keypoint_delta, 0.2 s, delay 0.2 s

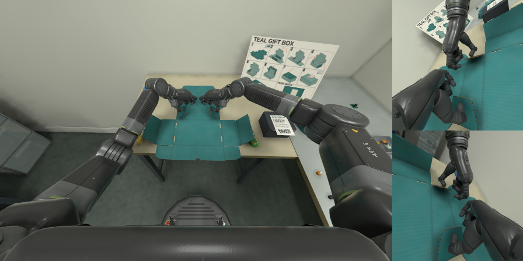R 68 514 505, -10 99 7, -81 -12 57, 28, tips 17 17 107, 16 77 107, 6 43 74, -10 40 66, -21 39 59. L -47 513 505, 10 99 7, -82 12 -56, 28, tips 16 -17 106, 16 -77 107, 6 -44 74, -10 -40 66, -21 -39 60. Base. Head 0 52. Camera 556, 0 82 57, 100 0 0

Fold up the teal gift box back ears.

R535472497497499503502500494t499500500i500500500m500500501r500500500l500500500 L478485501478502488523496510t498519517i499485518m500500501r500500500l500500500 B500500500
